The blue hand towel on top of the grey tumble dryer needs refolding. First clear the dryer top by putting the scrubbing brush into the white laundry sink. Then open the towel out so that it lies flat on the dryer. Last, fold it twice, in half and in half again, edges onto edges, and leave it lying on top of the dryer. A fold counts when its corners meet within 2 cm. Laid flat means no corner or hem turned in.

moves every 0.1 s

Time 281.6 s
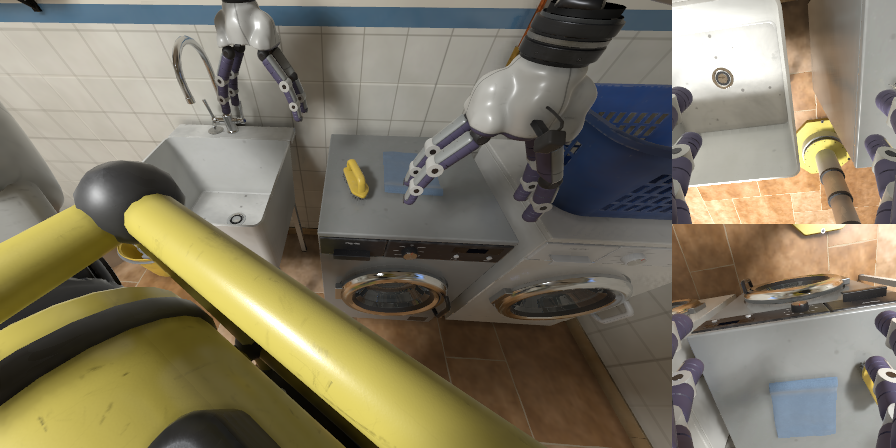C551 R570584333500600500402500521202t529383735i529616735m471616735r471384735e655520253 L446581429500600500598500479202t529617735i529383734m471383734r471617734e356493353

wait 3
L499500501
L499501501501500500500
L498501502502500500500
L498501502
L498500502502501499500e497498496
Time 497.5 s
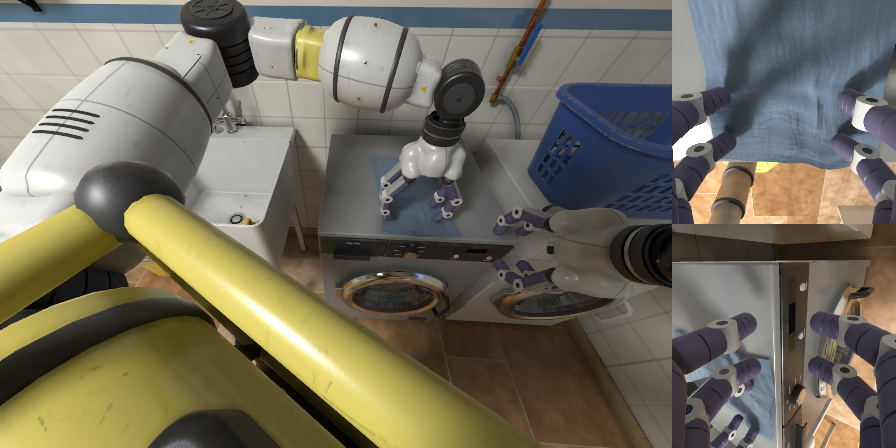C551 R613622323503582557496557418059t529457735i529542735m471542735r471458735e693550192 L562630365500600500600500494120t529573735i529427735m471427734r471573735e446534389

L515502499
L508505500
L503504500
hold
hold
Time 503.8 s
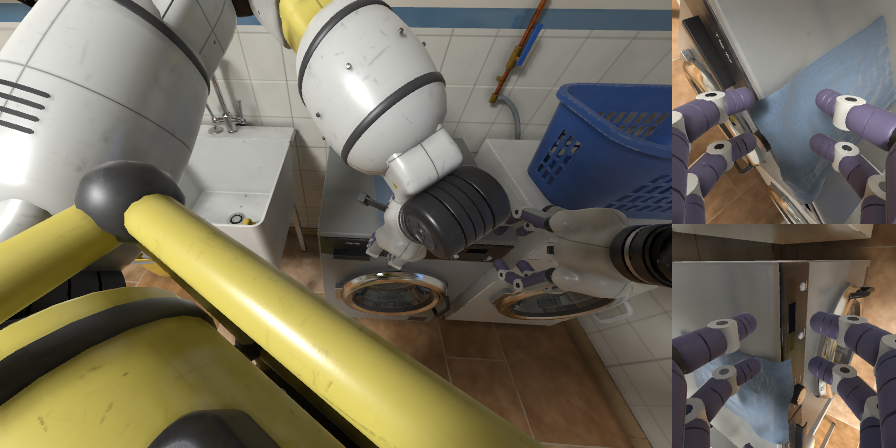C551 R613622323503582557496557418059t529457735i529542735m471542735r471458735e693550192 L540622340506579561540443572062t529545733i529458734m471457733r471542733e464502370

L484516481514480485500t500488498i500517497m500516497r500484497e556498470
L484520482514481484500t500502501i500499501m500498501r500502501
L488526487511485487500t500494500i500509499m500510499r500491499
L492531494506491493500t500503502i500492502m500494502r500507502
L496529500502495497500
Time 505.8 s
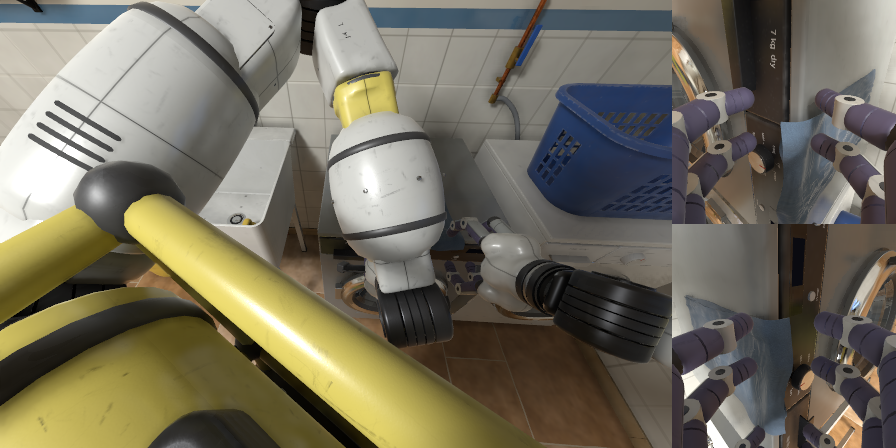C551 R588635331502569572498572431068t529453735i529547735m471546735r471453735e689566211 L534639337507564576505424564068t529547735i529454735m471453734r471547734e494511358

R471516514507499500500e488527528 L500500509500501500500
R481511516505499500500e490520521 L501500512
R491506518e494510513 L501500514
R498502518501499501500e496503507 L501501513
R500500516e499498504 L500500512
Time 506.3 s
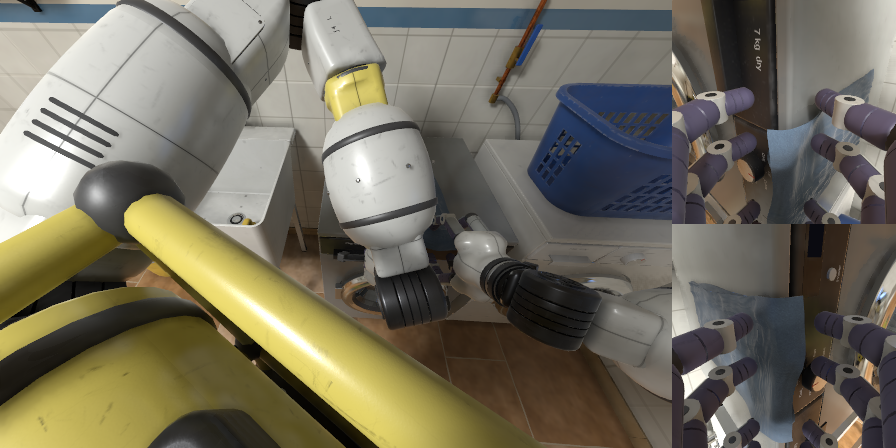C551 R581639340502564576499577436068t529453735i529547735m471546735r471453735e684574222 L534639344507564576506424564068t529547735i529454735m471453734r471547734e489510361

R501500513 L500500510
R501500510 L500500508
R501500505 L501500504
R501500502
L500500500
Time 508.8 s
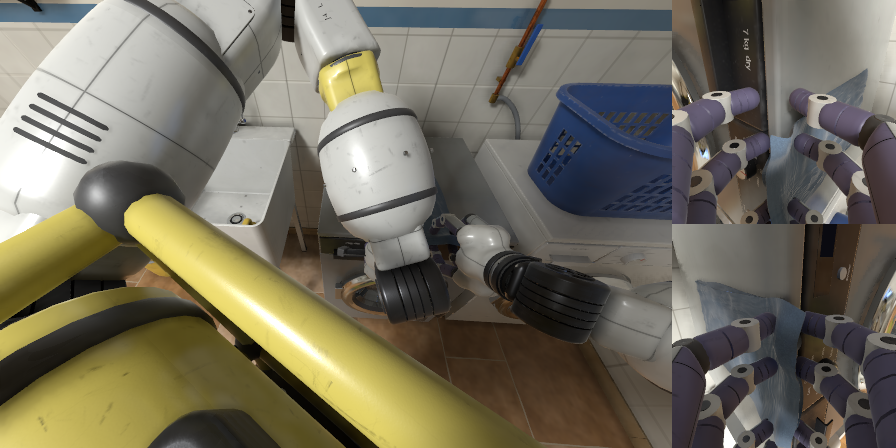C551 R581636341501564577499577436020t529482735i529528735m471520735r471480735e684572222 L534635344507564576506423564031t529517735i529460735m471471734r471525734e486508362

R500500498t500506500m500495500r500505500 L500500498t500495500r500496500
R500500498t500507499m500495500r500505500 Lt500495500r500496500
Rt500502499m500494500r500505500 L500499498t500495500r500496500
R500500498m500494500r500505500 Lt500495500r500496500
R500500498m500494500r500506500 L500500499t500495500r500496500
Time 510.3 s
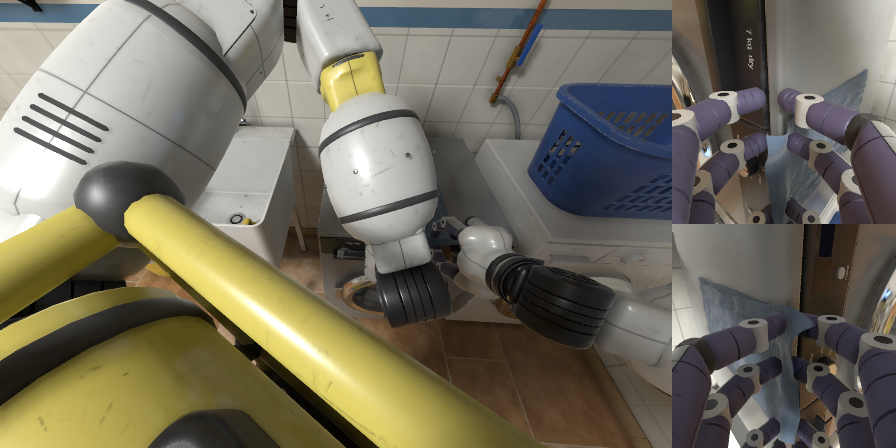C551 R581635340501564577499577436001t529492732i529518732m471512735r471486735e685573221 L534635343507564576506423564012t529505734i529468734m471468735r471515735e487508361

Li500504500
Li500505500
Li500505500
L500498501i500505500
L500497502i500505500
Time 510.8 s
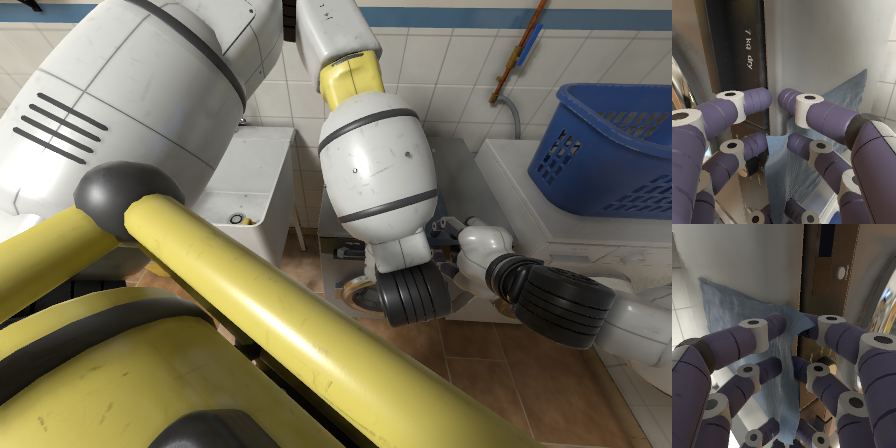C551 R581635340501564577499577436001t529492732i529518732m471512735r471486735e685573221 L534635343507564576506423564005t529505734i529474734m471468735r471515735e487507361

L500497502i500505500
L500497502i500505500
L500497502i500505500
L500498502i500505500
L500499501i500501500m500501500r500497499
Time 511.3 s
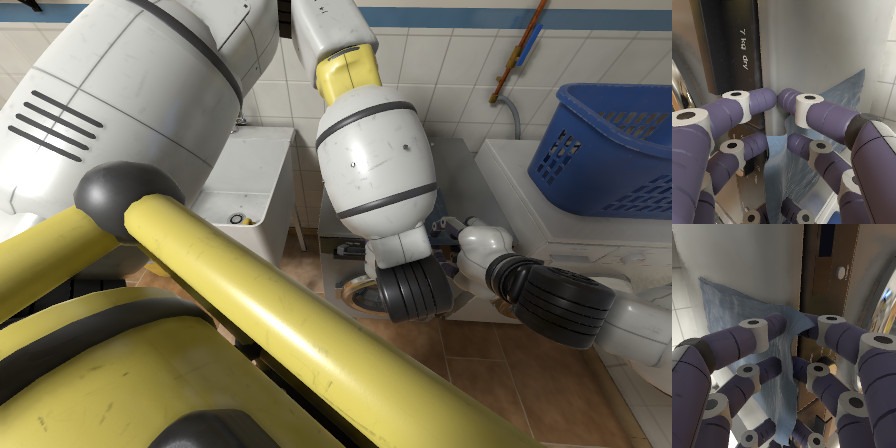C551 R581635340501564577499577436001t529492732i529518732m471512735r471486735e685573221 L534633344507565576506424564000t529505734i529479735m471468734r471515735e485506362

Lt500495498i500507497m500507498r500492497
Li500508497r500492497
hold
Lm500507498r500493497
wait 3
L500499500
L500498499
L500498498
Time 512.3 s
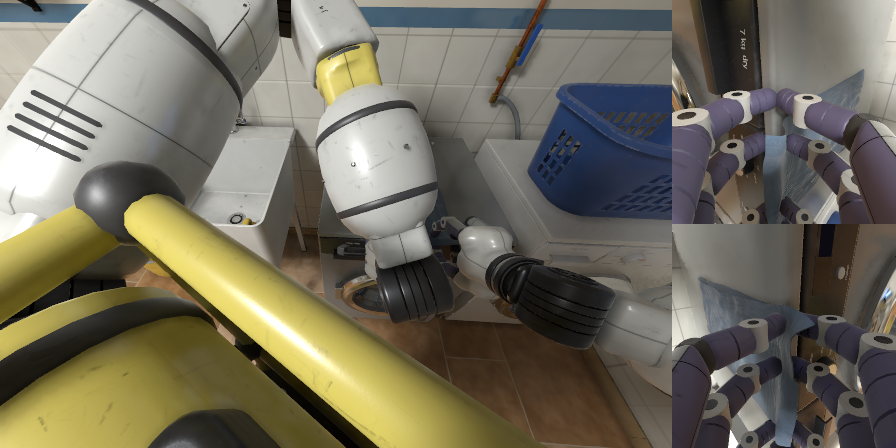C551 R581635339501564577499577436001t529492732i529518732m471512735r471486735e685573221 L534633344507564576506424564000t529502733i529481734m471469734r471513734e485506362

L500498498
Lt500497498i500507497m500509497r500492497e501496497
Lt500496498i500508496m500510497r500491496
Lt500495498i500510496m500511497r500490496
Lt500494498i500510496m500512497r500489496
Lt500494497i500511496m500513496r500488495
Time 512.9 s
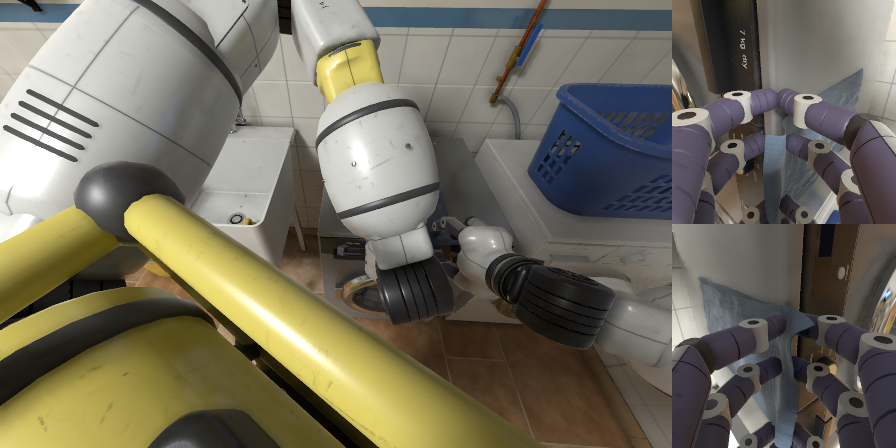C551 R581635339501564577499577436001t529492732i529518732m471512735r471486735e685573221 L534632343507564576506423564000t529502733i529481734m471469734r471513734e485505361

L500500499t500493497i500512496m500514496r500487495
Lt500493496i500513495m500515495r500486494
Lt500492496i500515494m500516495r500485494
Lt500491496i500516494m500517495r500484493
Lt500491496m500518495r500483493
Lt500490495i500517493m500519494r500482492
Lt500489494i500518492m500520493r500480491
hold
Lt500500498i500510495m500514495r500490495
Lt500515500i500495499m500504498r500508499
Lt500523501i500484501m500496500r500521501
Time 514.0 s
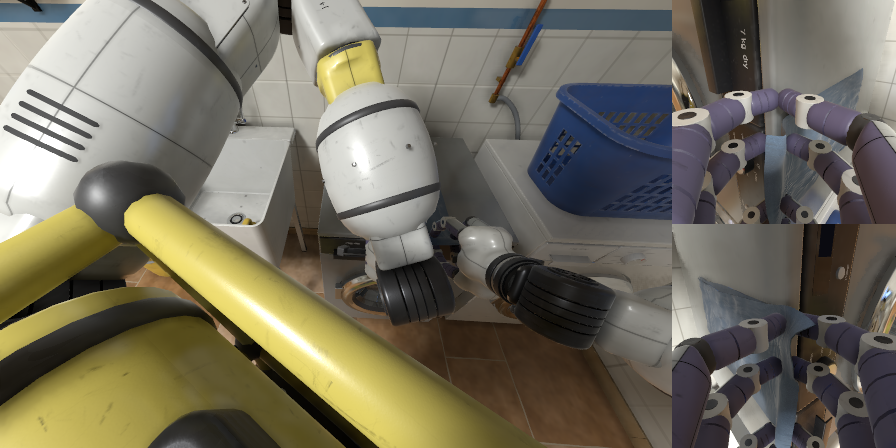C551 R581635339501564577499577436001t529492732i529518732m471512735r471486735e685573221 L534632343507564576506423564000t529506732i529483732m471471734r471515733e485505361

Lt500529502i500482502m500494501r500522501
Lr500518502
Lr500507501
Lm500499500r500501500
hold
Lr500498500
Lr500499500
L500501500
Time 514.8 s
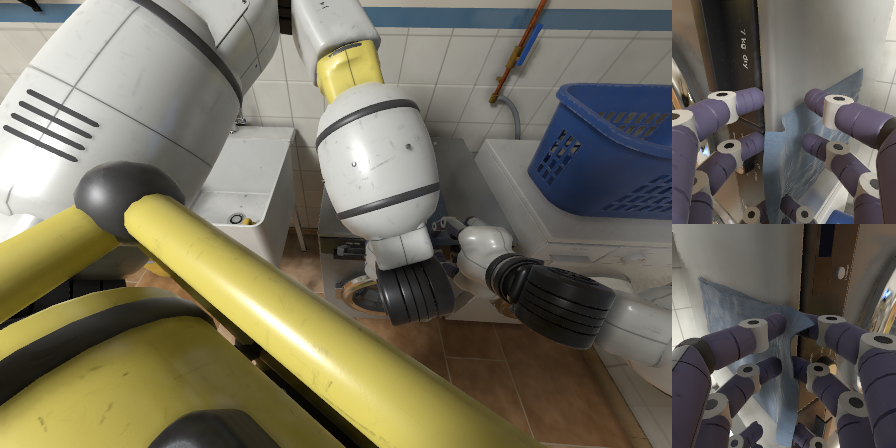C551 R581635339501564577499577436001t529492732i529518732m471512735r471486735e685573221 L534632343507564576506423564044t529535734i529466734m471465735r471535735e485505361

L500502500501500500500
L500503499502500500500
L501503498503501500500
L501503498
L500503499502500500500
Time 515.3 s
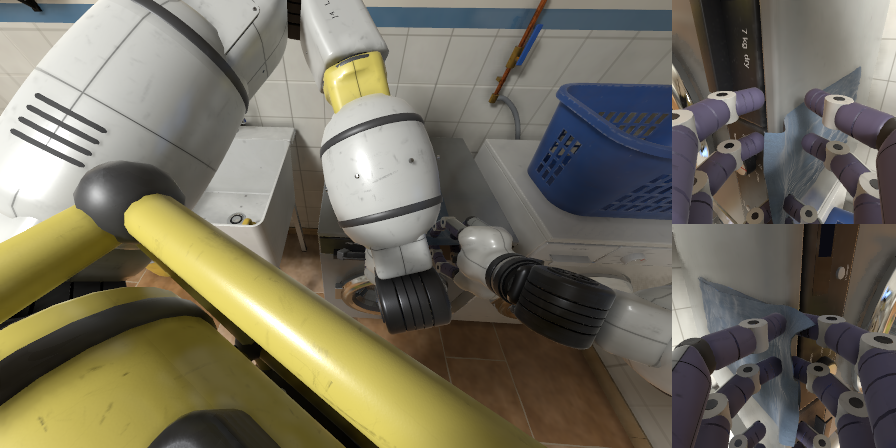C551 R581635340501564577499577436001t529492732i529518732m471512735r471486735e685573221 L534634343508562578506421561044t529535734i529465734m471465735r471535735e489506359

L500503500502500500500
L500503499502500500500
L500503498502500500500
L500503499502500500500
L500503499502500500500
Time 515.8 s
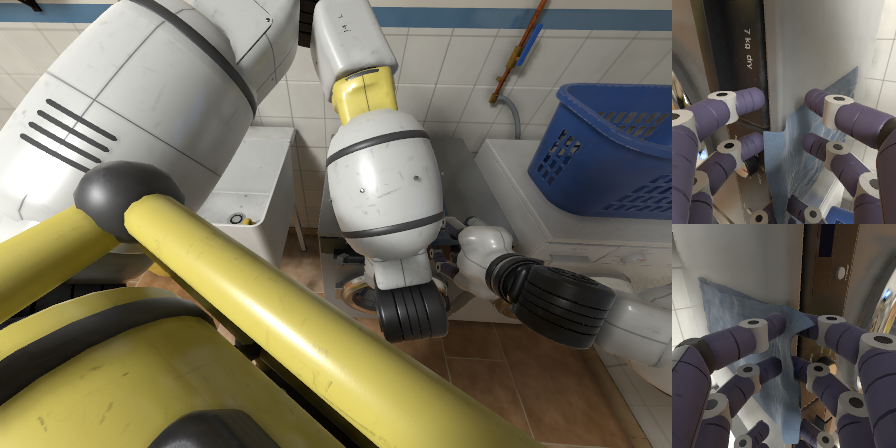C551 R581635339501564577499577436001t529492732i529518732m471512735r471486735e685573221 L534635342508559581506419558044t529535734i529465734m471465735r471535735e494508357

L500503499502500500500
L500503499502500500500
L500503499502500500500
L500503498502500500500
L500503498502500500500
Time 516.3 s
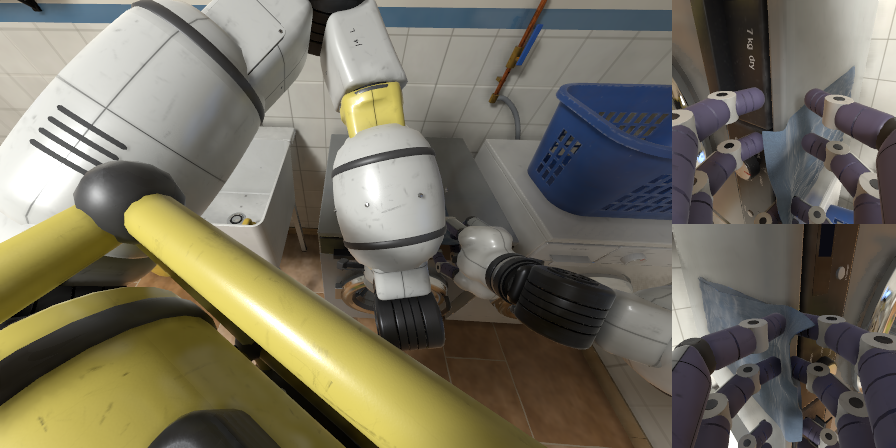C551 R581635339501564577499577436001t529492732i529518732m471512735r471486735e685573221 L534637342508555583506417555044t529535734i529465734m471465735r471535735e498511354

L500503499503500499500
L500503500
L501503499502500500500
L501503499502500500500
L500503499502500500500
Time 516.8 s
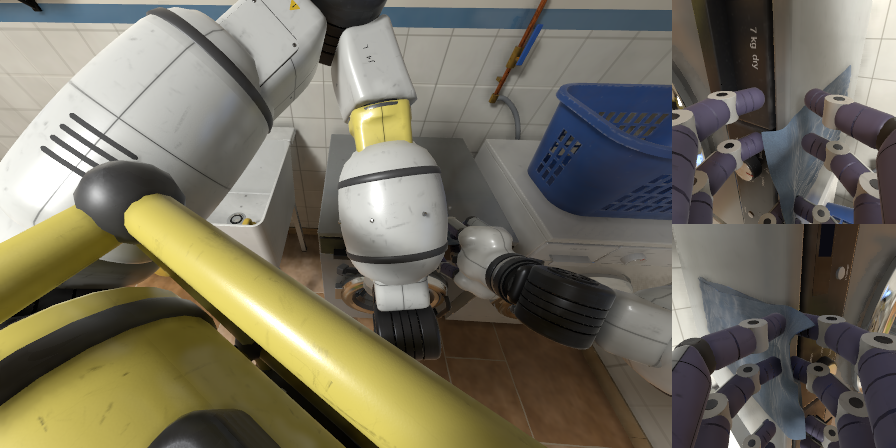C551 R581635339501564577499577436001t529492732i529518732m471512735r471486735e685573221 L535638341509552585505414551044t529535734i529465734m471465735r471535735e503513351

L500502499
L500501499501500500500
hold
hold
hold
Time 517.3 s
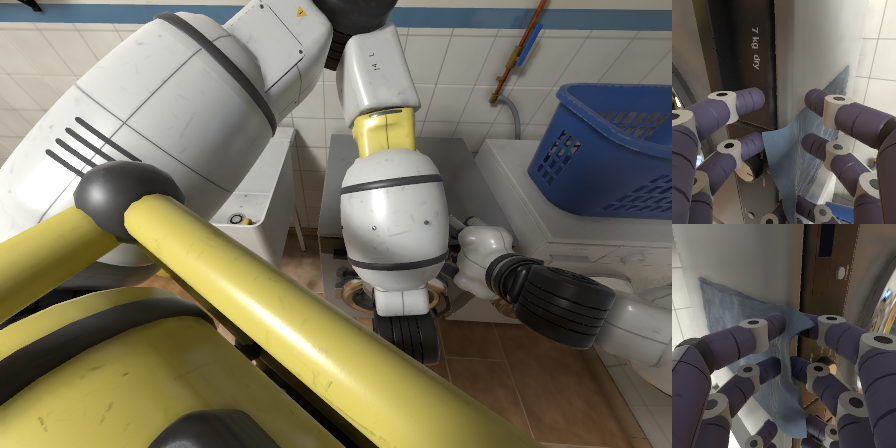C551 R581635339501564577499577436001t529492732i529518732m471512735r471486735e685573221 L535638341509550586505413550044t529535734i529465734m471465735r471535735e505514350

L500503502t500504500i500496500m500496500r500504500
L500505504
L501503507m500497500
L501500509
L500495508
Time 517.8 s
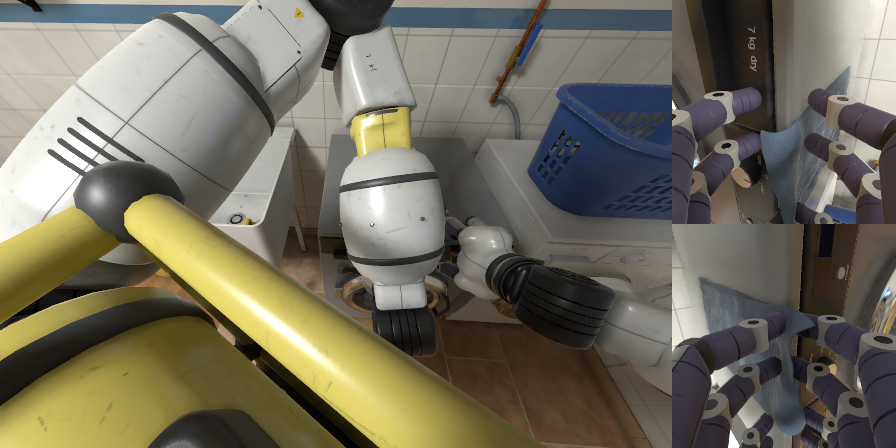C551 R581635339501564577499577436001t529492732i529518732m471512735r471486735e685573221 L535639344508550586505413550051t529539734i529462734m471461735r471539735e503514351

L500492505e493489500
L500490502
L500489501
L500491501
L500493501i500503500
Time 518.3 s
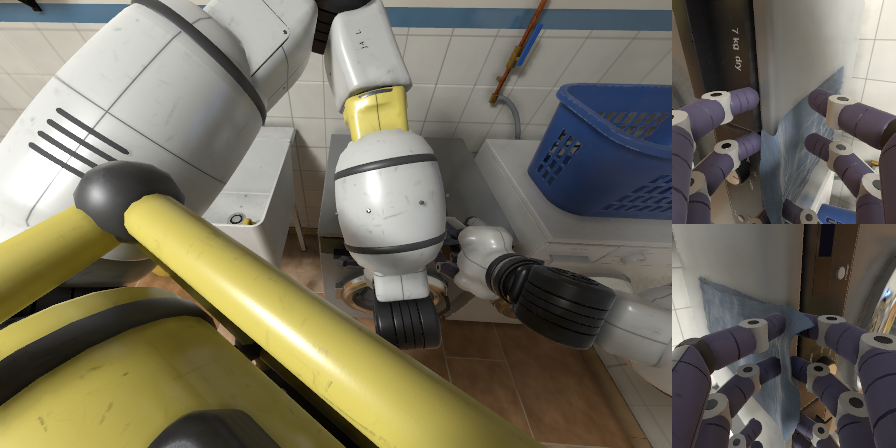C551 R581635339501564577499577436001t529492732i529518732m471512735r471486735e685573221 L535634345508551586505414551054t529539734i529459735m471461735r471539735e500509352

L501495501
Li500504500
Li500505499
Li500506499
hold
L500500499500500500500i500506499
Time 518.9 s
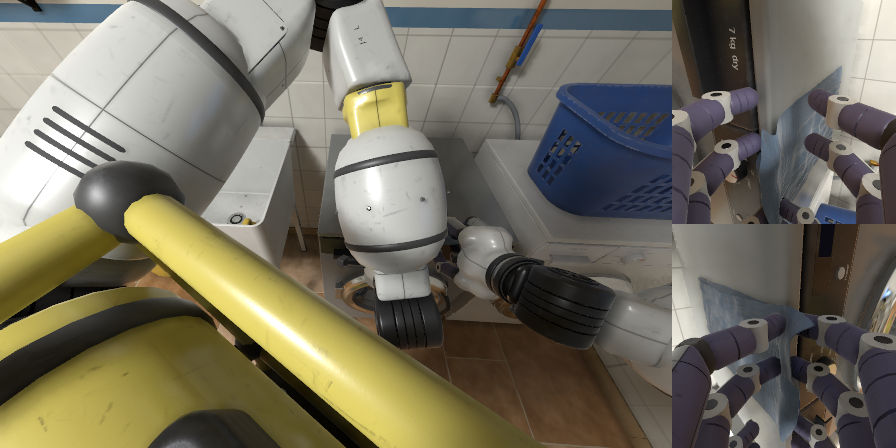C551 R581635339501564577499577436001t529492732i529518732m471512735r471486735e685573221 L535633345508551586505414551053t529539734i529461735m471461735r471539735e499509352

L500499498499501501500i500507498
L500499496497501501500i500501500
L500499496497500500500i500498500
L500499497497500500500i500497501
L500498497497500500500
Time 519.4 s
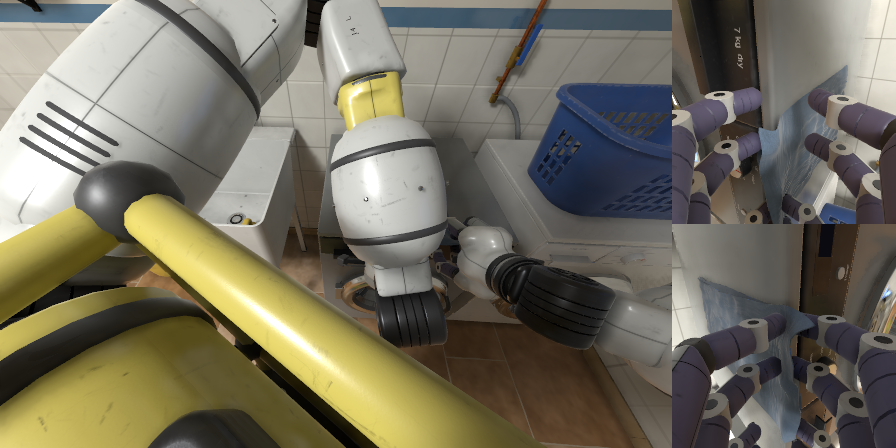C551 R581635339501564577499577436001t529492732i529518732m471512735r471486735e685573221 L535633343508555583506416555051t529539734i529463734m471461735r471539735e496508354

L500497498497500500500i500498500
L500496499497500500500i500499500
L500496500497500500500
L500496500497500500500
L500496499497500501500
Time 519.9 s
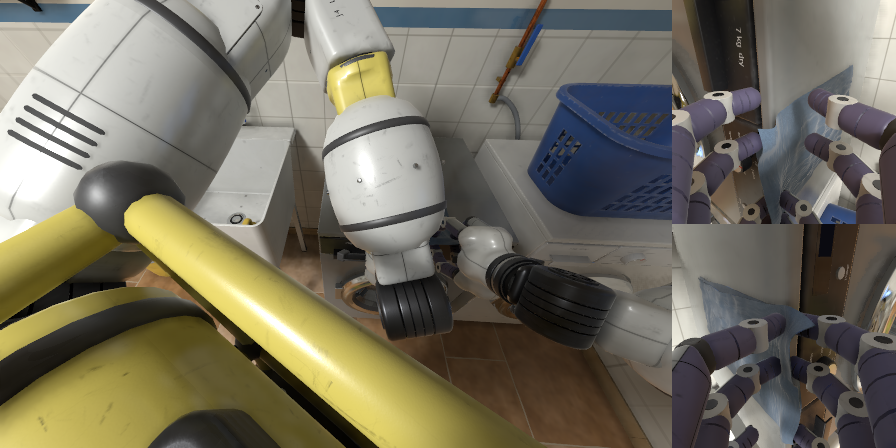C551 R581635339501564577499577436001t529492732i529518732m471512735r471486735e685573221 L535631342508560580506420559052t529539734i529461735m471461735r471539735e491505357

L500496499
L500498500499500500500
hold
hold
R500500500e500493502 L501501497499499500500
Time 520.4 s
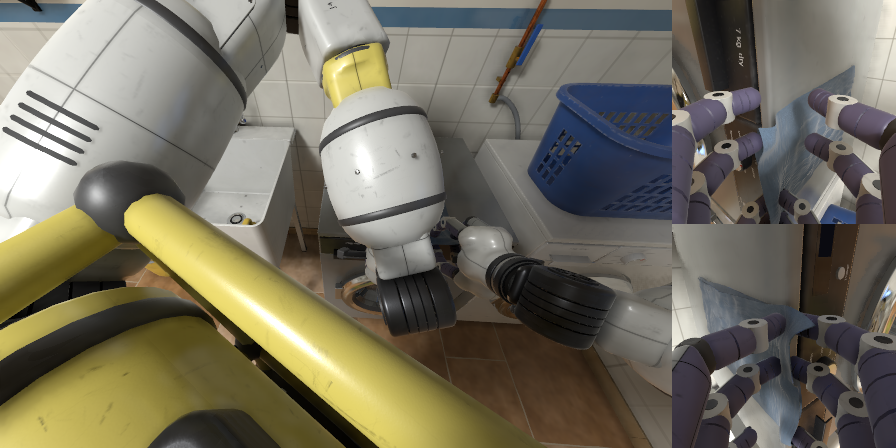C551 R581635339501564577499577436001t529492732i529518732m471512735r471486735e685573221 L535630342508561579506421561052t529539734i529461735m471461735r471539735e489504358

R500498500e500492502 L501502494498499499500
R500496500e500494501 L501504493498498499500
R500494500e499497501 L501504492498498499500
R500492501e500495501 L503505493497499499500
R500491502e500493501 L503507494497499499500
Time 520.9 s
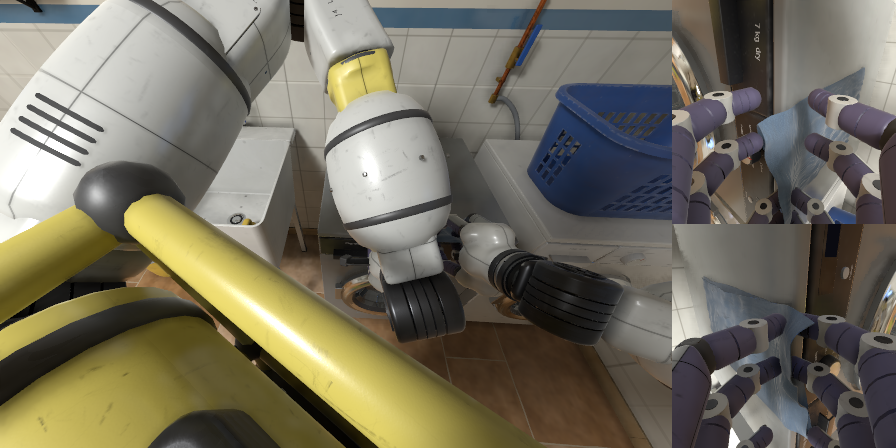C551 R581632340501564577499577436001t529492732i529518732m471512735r471486735e685570222 L536633338507565576503424565052t529539734i529461735m471461735r471539735e490506358

R500491502 L504507497497499498500
R501489502 L506507498497500498500
R500490502 L505507499496501498500
R500491502 L504507499
R500495501
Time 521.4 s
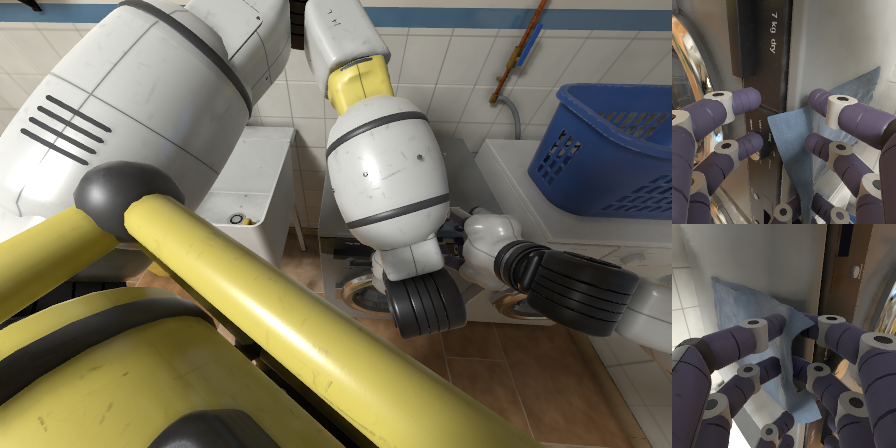C551 R581627341501564577499577436001t529492732i529518732m471512735r471486735e685566222 L538637336508568573501427568052t529539734i529461735m471461735r471539735e489510361

hold
hold
hold
L501500500
hold
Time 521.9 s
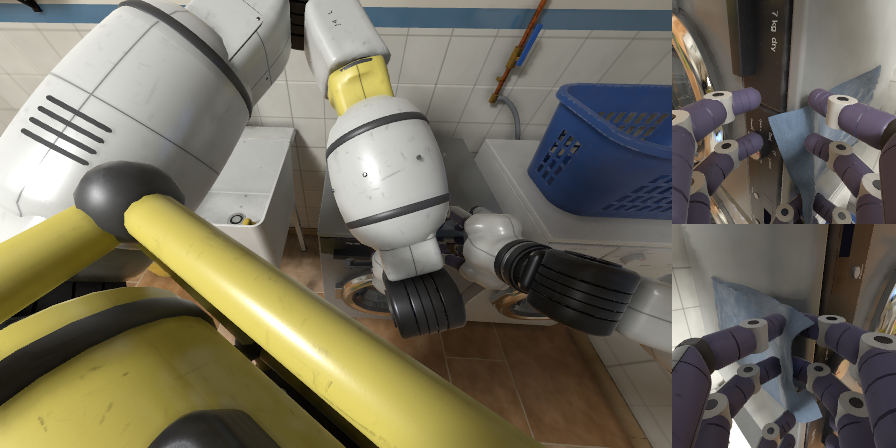C551 R581627341501564577499577436001t529492732i529518732m471512735r471486735e684566222 L538637337509568573501427568052t529539734i529461735m471461735r471539735e489510361

hold
L500501501500499500500t500510500i500490500m500490500r500510500
hold
L500502501501499500500
L500502501501499500500
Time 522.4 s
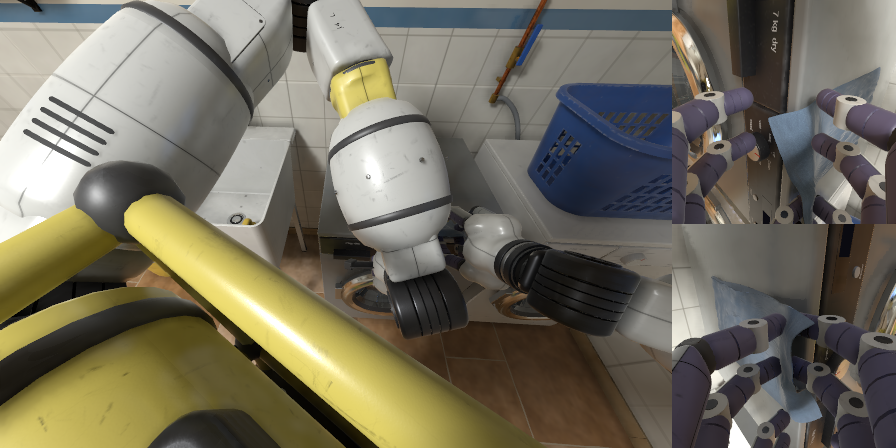C551 R581627341501564577499577436001t529492732i529518732m471512735r471486735e685566222 L538637337507567573500426568071t529549734i529452735m471452735r471548735e490510361

L500502500501499500500
L500502500501499501500
L500502501501499501500
L501502501501499500500
L501502501501499500500
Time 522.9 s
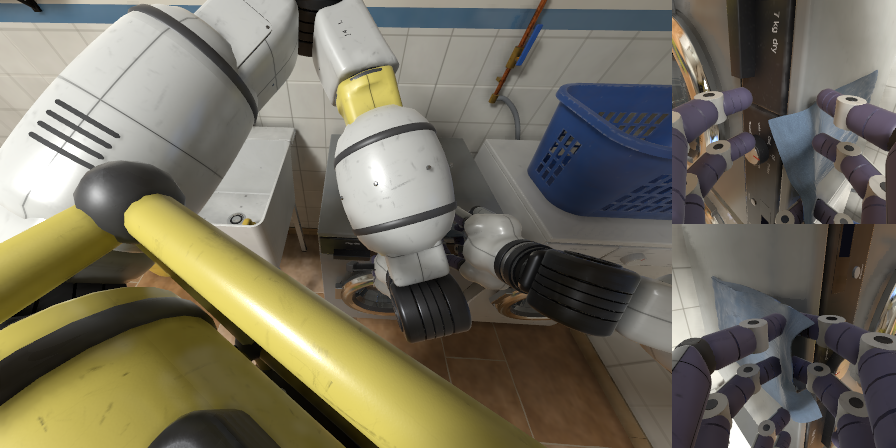C551 R581627341501564577499577436001t529492732i529518732m471512735r471486735e685566222 L538638337506566575499425566071t529549734i529452735m471451735r471549735e492512359

L500502500501499500500e505499495
L500502502501499500500
L501502504501499500500
L501501507
L500501510
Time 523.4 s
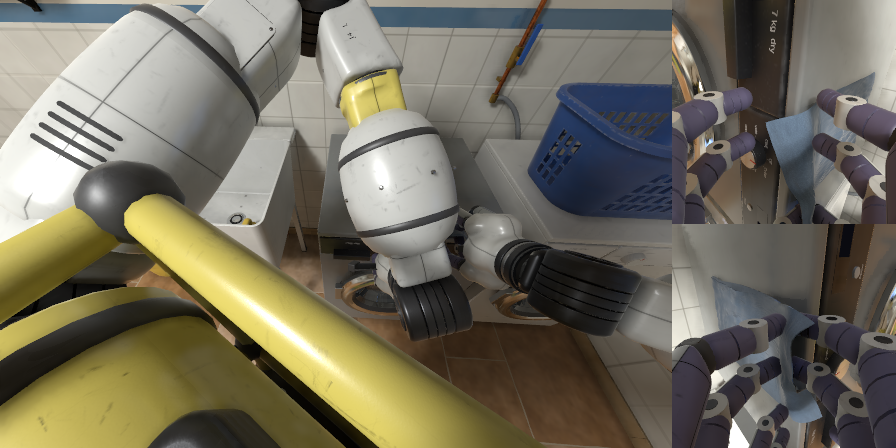C551 R581627341501564577499577436001t529492732i529518732m471512735r471486735e684566222 L539639340504565576498424565072t529549734i529452735m471451735r471549735e494512358

L500500511
L500500511500500500500
L501500511
L501500511
L500499510
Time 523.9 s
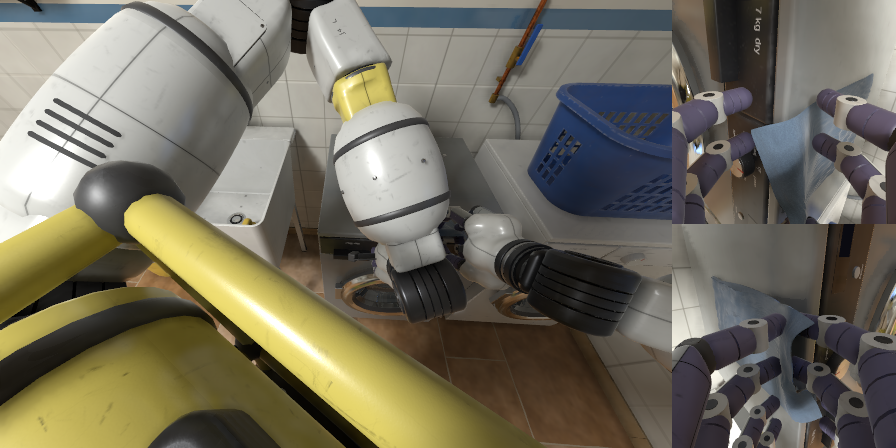C551 R581627341501564577499577436001t529492732i529518732m471512735r471486735e685566222 L539639346504565576498424565072t529549734i529452735m471451735r471549735e489511362

L500499508
hold
hold
L501500500
hold
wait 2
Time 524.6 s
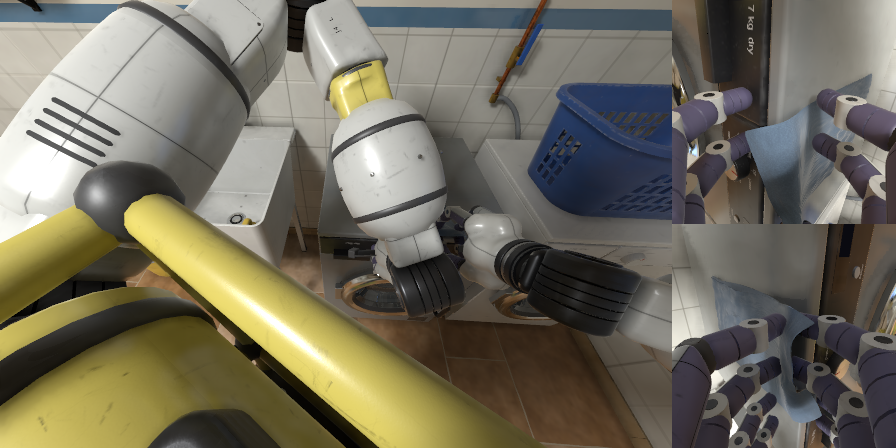C551 R581627341501564577499577436001t529492732i529518732m471512735r471486735e684566222 L539639348504565576498424565072t529549734i529452735m471451735r471549735e488511363

L499497500
L499494499501500501500
L499491498
L500491496
L499491496
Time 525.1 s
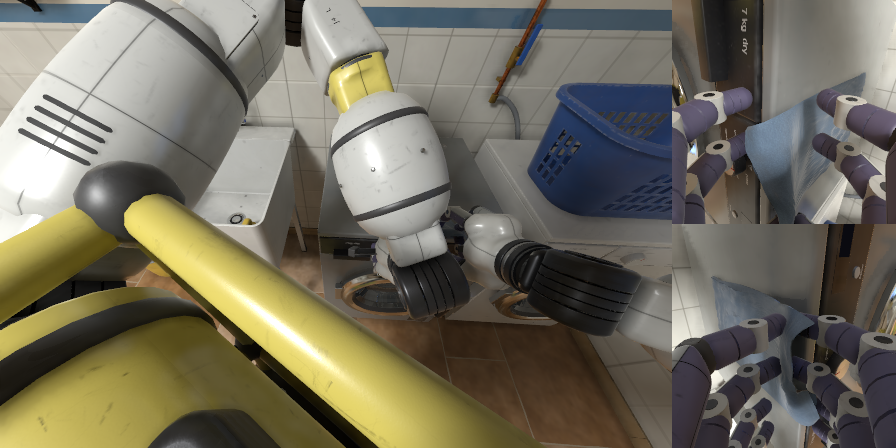C551 R581627341501564577499577436001t529492732i529518732m471512735r471486735e685566222 L539635346504564576499424564072t529549734i529452735m471451735r471549735e487509362

L498491496e498491496
L498490497
L498490499
L498491501
L499493501
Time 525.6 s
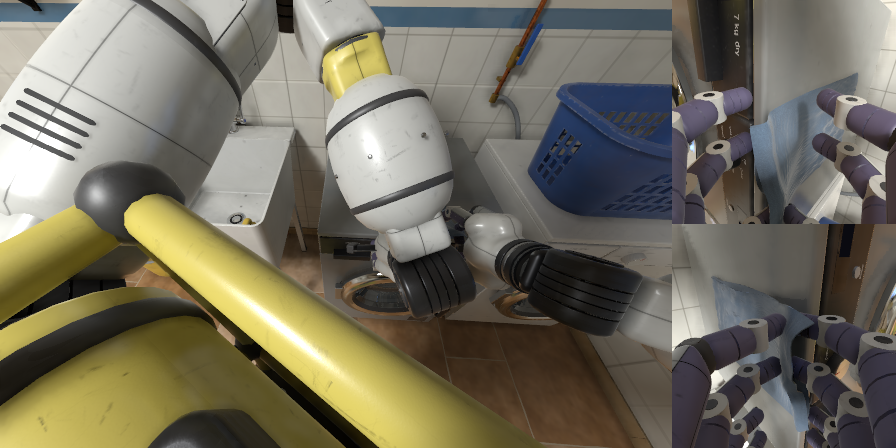C551 R581627341501564577499577436001t529492732i529518732m471512735r471486735e685566222 L538630346504564576499424564072t529549734i529452735m471451735r471549735e485505361

L500496500
hold
L500500500
hold
hold
R500500499 L500500497
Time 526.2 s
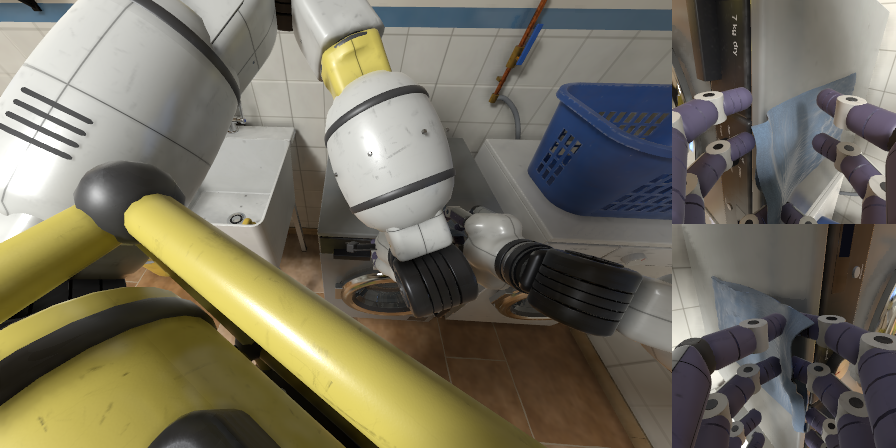C551 R581627341501564577499577436001t529492732i529518732m471512735r471486735e685566222 L538629346503564577499423564072t529549734i529452735m471451735r471549735e484504361

L499500494
R500500498 L499500491
R500500498 L499500490
R500500497 L500501490
R500501497500499500500 L500501490
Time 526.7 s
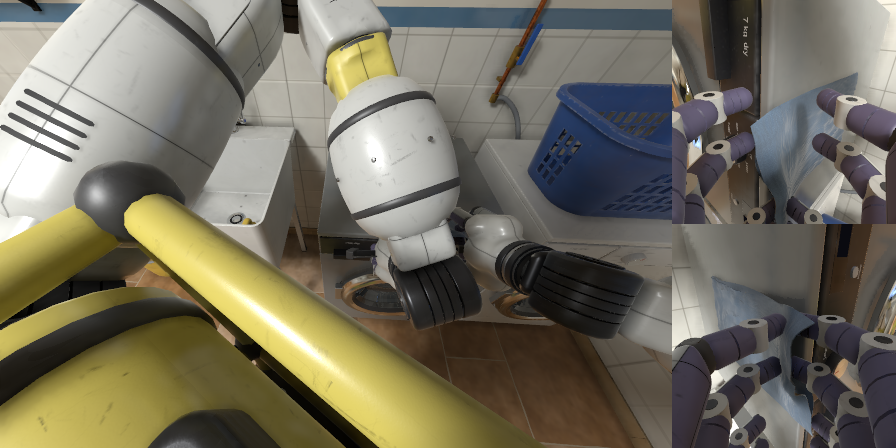C551 R581627340501564577499577436001t529492732i529518732m471512735r471486735e685566221 L537629341504564577499423564072t529549734i529452735m471451735r471549735e488504359

R500501497500498500500 L501501491499500499500
R500501496500498500500 L502502493498501499500
R500501496500498500500e502496494 L502503496
R501501496500497500500 L502502497499501500500
R501500497500497500500 L503502498499501499500
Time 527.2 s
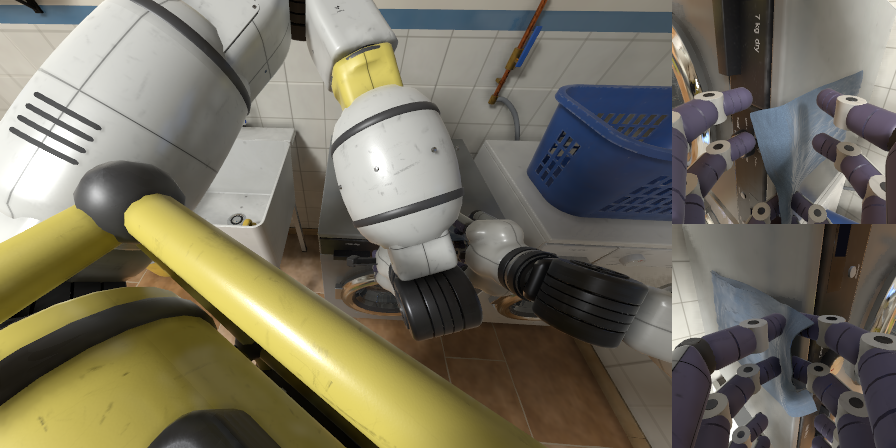C551 R581628338498564577502577436001t529492732i529518732m471512735r471486735e686567218 L538632338505565576499424565072t529549734i529452735m471451735r471549735e490507358

R500503496499497500500 L502503497498501499500
R500502497499497500500 L502502498498501499500
R501501496 L502502497498501500500
R501501496500498500500 L502502497498501500500
R500501497500497500500 L502502498
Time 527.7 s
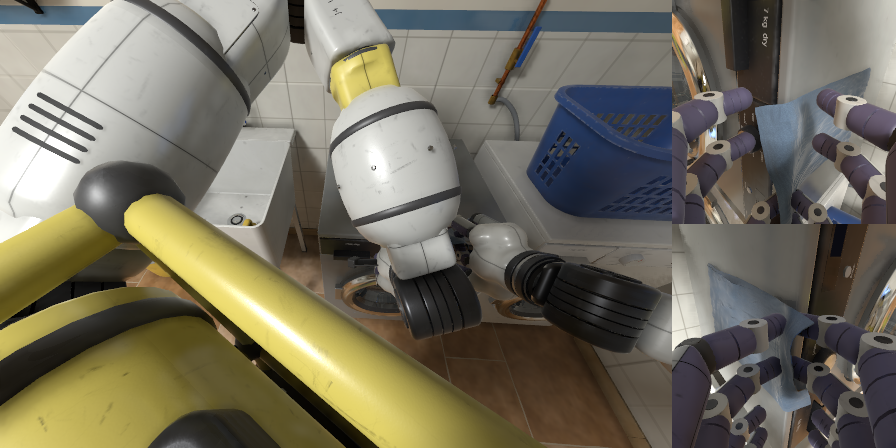C551 R581629336495564576505576436001t529492732i529518732m471512735r471486735e688567214 L540633336507568573499427568072t529549734i529452735m471451735r471549735e489507360

R500501497500497500500 L502502498499501499500
R500501497500497500500 L503502497499501499500
R501501497500497501500 L502502498499501499500
R501501497 L502502498
R500500498500499500500 L501501498499501500500
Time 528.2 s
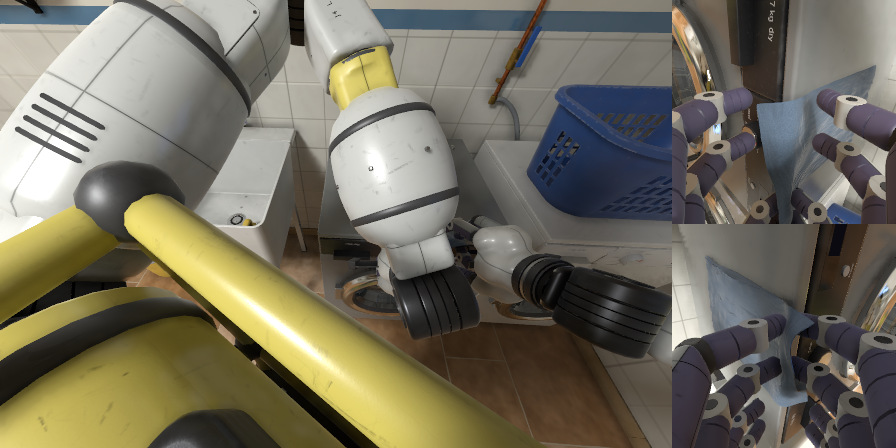C551 R581630335491564576507577436001t529492732i529518732m471512735r471486735e689567210 L541634335509569572499428569072t529549734i529452735m471451735r471549735e489508360

hold
hold
hold
hold
hold
L500503500501499500500t500507500i500493500m500493500r500507500
